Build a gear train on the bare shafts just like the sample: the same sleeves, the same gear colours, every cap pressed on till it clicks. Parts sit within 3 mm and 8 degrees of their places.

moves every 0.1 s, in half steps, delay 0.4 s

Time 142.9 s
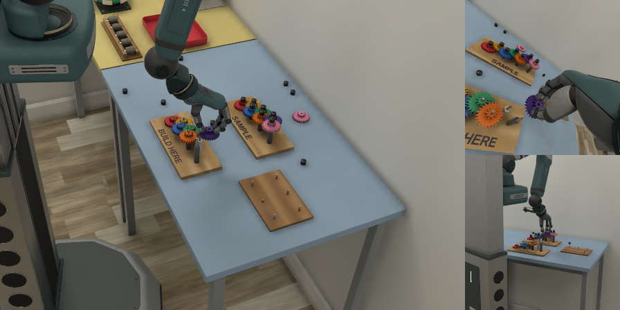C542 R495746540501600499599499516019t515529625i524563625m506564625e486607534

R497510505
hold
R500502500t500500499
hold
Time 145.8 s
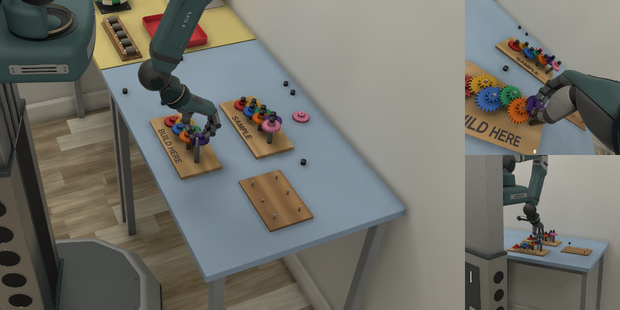C542 R490759548500600498596500528019t515529624i524563625m506564625e490623544

Rt500498500i500502500m500502500
Rt500495500i500505500m500505500
R500492500m500504500
R502480501t500497500i500503500
R512464507i500502500m500501500
R529454513500498500500i500502500m500501500
R552456526
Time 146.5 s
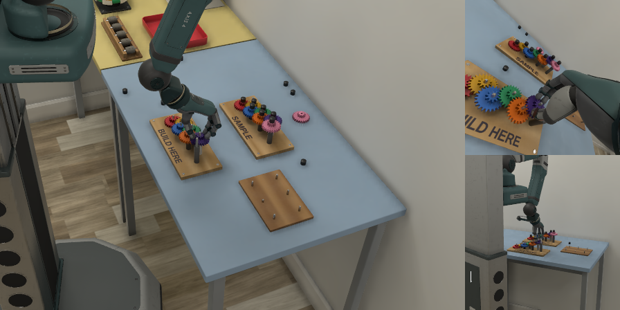C542 R490759548500600498596500528023t515528624i524564625m506566625e490622544

R572464535500496500500
R589480546500494500500
R597494552
R599500556502496501500
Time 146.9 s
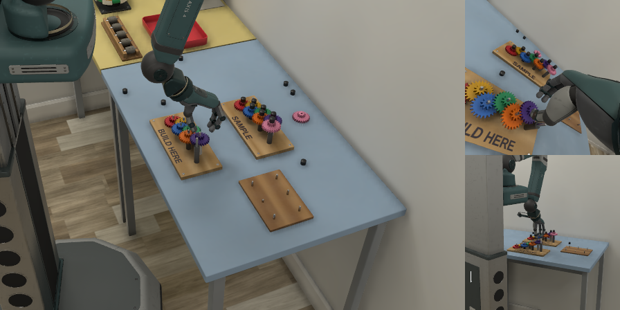C542 R493753549501600498596500528029t515525624i524568625m506569625e487614544

R599502556500496500500
R598504558501494498500
R596508561
R594516562503496499500
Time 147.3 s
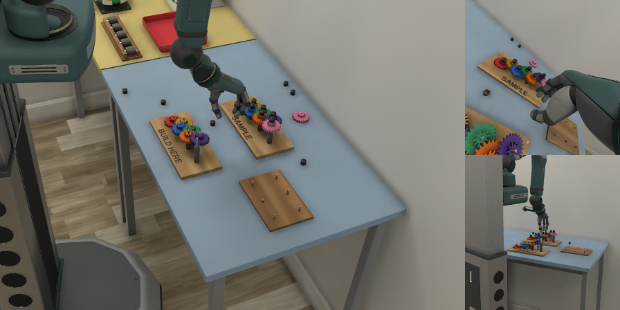C542 R510748558500600499595500531030t515525624i524569625m506569625e484607546

R589526562502496501500
R588536561500496500500
R585542562501496498500
R579544561501496498500
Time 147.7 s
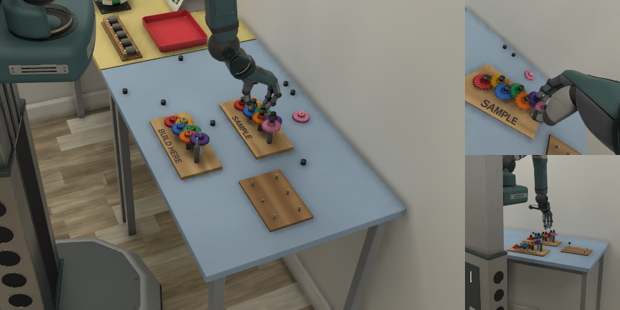C542 R531749570500600499594500534030t515525624i524569625m506569625e484611550

R573544555501496498500
R556540544
R539534533501498498500
R520524518
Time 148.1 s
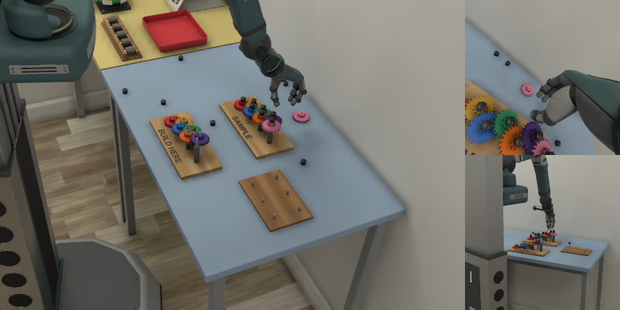C542 R549756583499600499593501537030t515525624i524569625m506569625e487625554

R508516507
hold
R500502500501500498500
hold
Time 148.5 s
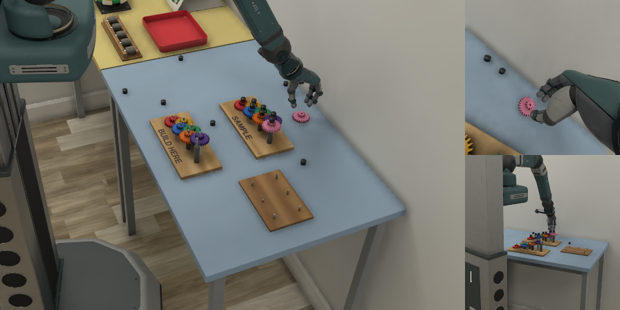C542 R561764593499600500592501539030t515525624i524569625m506569625e488641557

hold
hold
R501510498
R499522497
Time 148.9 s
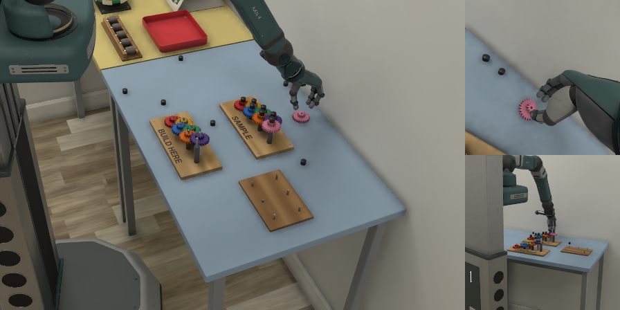C542 R563766593500600500592500540030t515525624i524569625m506569625e488644557

R499532497
R500532500
R500524500
R500514500
hold
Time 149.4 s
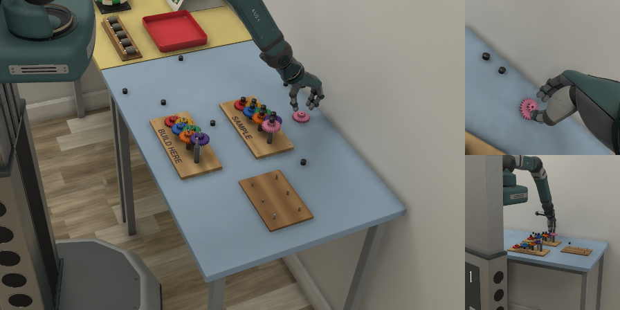C542 R562769593500600500592500540030t515525624i524569625m506569625e488647557

R500502500
hold
hold
Rt500504500i500496500m500495500
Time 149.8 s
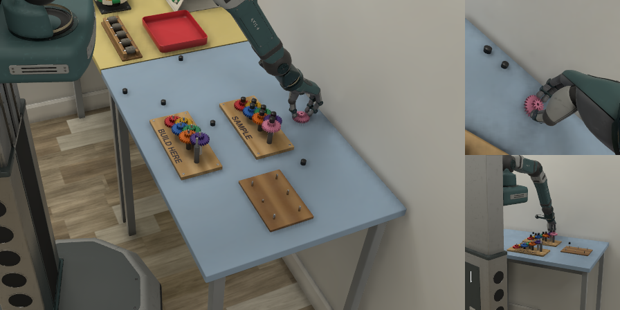C542 R563774593500600500592500540030t515525624i524569625m506569625e487652557

hold
Ri500496500
Rt500503500i500495500m500495500
Rm500495500
Rt500500501i500495500
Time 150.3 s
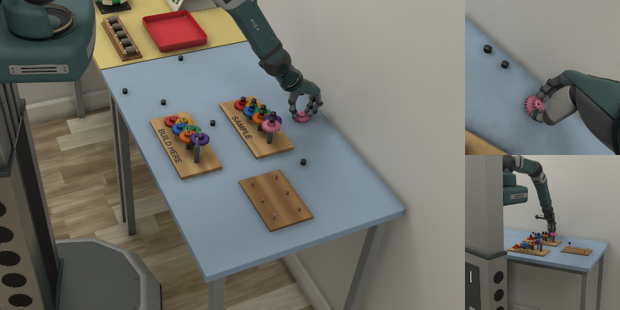C542 R563774593500600500592500540026t515526624i524568625m506567625e487652557

Rt500498500i500495500m501500500
Rt500504499i500499499m500499499
Rt501511497i499497499m500496498
Rt502517495i499495498m499493497
